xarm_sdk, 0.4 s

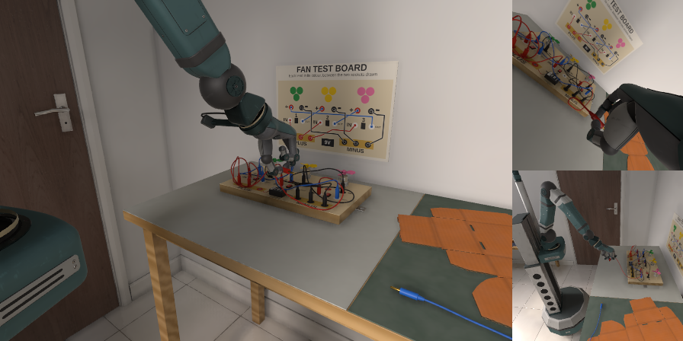R 482 -276 155, 10 -16 -98, 87 -47 16, 0, tips 18 36 106, 19 56 108, 6 45 63. Base. Camera -124 -415 364, 90 30 -31, 31 -95 -3
arm.set_servo_cartesian([481.5, -276.2, 155.0, 170.6, 5.2, 60.5])
arm.set_gripper_position(0)
arm.move_thumb(17.7, 35.6, 106.0)
arm.move_index(18.5, 56.0, 107.7)
arm.move_middle(6.3, 45.0, 62.9)
base.move(0.0, 0.0, 0.0)

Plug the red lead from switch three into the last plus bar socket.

arm.set_servo_cartesian([549.2, -227.1, 210.0, 167.9, -6.4, 57.6])
arm.set_gripper_position(1)
arm.move_thumb(20.0, 49.9, 98.0)
arm.move_index(21.5, 43.1, 99.7)
arm.move_middle(6.3, 45.1, 63.4)
base.move(0.1, 0.0, 0.0)
